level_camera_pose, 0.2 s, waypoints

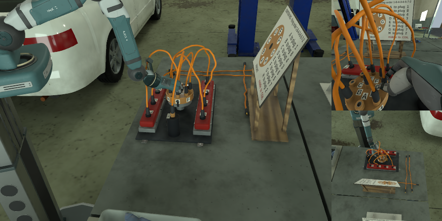R 3 673 1189, 25 76 60, 92 1 -40, 3, tips 17 35 124, 16 61 125, 7 45 63. Base. Camera 1660, -4 55 84, 100 7 0
R501668547525576560592501460003t500500500i500500500m500500500 B500500500

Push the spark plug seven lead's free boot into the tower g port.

R501668547524577559592501460015t499490500i500508500m500500504
